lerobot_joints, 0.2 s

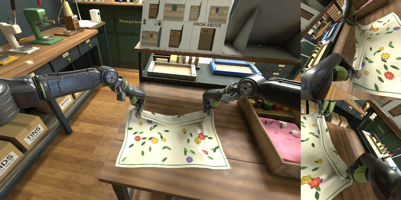R joints 101 55 -113 88 100 -38 -4, 572 -247 87, 1 0 -100, 83 56 1, 0, tips 14 46 123, 22 50 125, 2 49 126, -13 47 122, -27 49 109. L joints 95 28 -105 77 110 -44 -23, 576 73 87, 2 0 -100, -44 90 -1, 0, tips 13 -54 120, 21 -47 124, 1 -56 128, -13 -47 122, -28 -49 109. Torso joints 357. Base. Head 0 40. Camera 109 24 537, 76 -1 -65, 0 -100 2
{"right_j1.pos": 100.7, "right_j2.pos": 55.0, "right_j3.pos": -113.1, "right_j4.pos": 88.4, "right_j5.pos": 99.7, "right_j6.pos": -37.9, "right_j7.pos": -4.2, "right_grip.pos": 0, "right_thumb_x.pos": 14.3, "right_thumb_y.pos": 46.0, "right_thumb_z.pos": 123.2, "right_index_x.pos": 22.3, "right_index_y.pos": 49.6, "right_index_z.pos": 125.4, "right_middle_x.pos": 1.7, "right_middle_y.pos": 48.7, "right_middle_z.pos": 126.3, "right_ring_x.pos": -12.8, "right_ring_y.pos": 46.6, "right_ring_z.pos": 121.6, "right_little_x.pos": -27.3, "right_little_y.pos": 49.1, "right_little_z.pos": 109.2, "left_j1.pos": 95.5, "left_j2.pos": 28.4, "left_j3.pos": -104.9, "left_j4.pos": 77.3, "left_j5.pos": 109.9, "left_j6.pos": -43.9, "left_j7.pos": -23.4, "left_grip.pos": 0, "left_thumb_x.pos": 12.8, "left_thumb_y.pos": -54.5, "left_thumb_z.pos": 120.2, "left_index_x.pos": 20.7, "left_index_y.pos": -47.3, "left_index_z.pos": 123.9, "left_middle_x.pos": 1.2, "left_middle_y.pos": -55.5, "left_middle_z.pos": 128.4, "left_ring_x.pos": -12.8, "left_ring_y.pos": -47.0, "left_ring_z.pos": 121.8, "left_little_x.pos": -27.9, "left_little_y.pos": -49.1, "left_little_z.pos": 108.9, "t1.pos": 356.7, "forward.pos": 0.0, "left.pos": 0.0, "turn_left.pos": 0.0, "pan.pos": 0.0, "tilt.pos": 40.1}

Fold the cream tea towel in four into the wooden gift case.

{"right_j1.pos": 102.4, "right_j2.pos": 57.8, "right_j3.pos": -113.7, "right_j4.pos": 93.5, "right_j5.pos": 96.7, "right_j6.pos": -38.5, "right_j7.pos": -0.6, "right_grip.pos": 0, "right_thumb_x.pos": 18.6, "right_thumb_y.pos": 71.4, "right_thumb_z.pos": 110.3, "right_index_x.pos": 19.3, "right_index_y.pos": 33.6, "right_index_z.pos": 117.5, "right_middle_x.pos": 4.6, "right_middle_y.pos": 38.4, "right_middle_z.pos": 120.7, "right_ring_x.pos": -12.8, "right_ring_y.pos": 46.6, "right_ring_z.pos": 121.6, "right_little_x.pos": -27.2, "right_little_y.pos": 49.0, "right_little_z.pos": 109.3, "left_j1.pos": 97.6, "left_j2.pos": 31.6, "left_j3.pos": -106.3, "left_j4.pos": 84.5, "left_j5.pos": 107.0, "left_j6.pos": -42.9, "left_j7.pos": -18.1, "left_grip.pos": 0, "left_thumb_x.pos": 18.9, "left_thumb_y.pos": -72.8, "left_thumb_z.pos": 109.7, "left_index_x.pos": 19.8, "left_index_y.pos": -36.1, "left_index_z.pos": 118.2, "left_middle_x.pos": 4.7, "left_middle_y.pos": -40.7, "left_middle_z.pos": 120.6, "left_ring_x.pos": -12.8, "left_ring_y.pos": -47.7, "left_ring_z.pos": 121.8, "left_little_x.pos": -27.8, "left_little_y.pos": -49.0, "left_little_z.pos": 108.9, "t1.pos": 356.6, "forward.pos": 0.0, "left.pos": 0.1, "turn_left.pos": 0.0, "pan.pos": 0.0, "tilt.pos": 40.1}
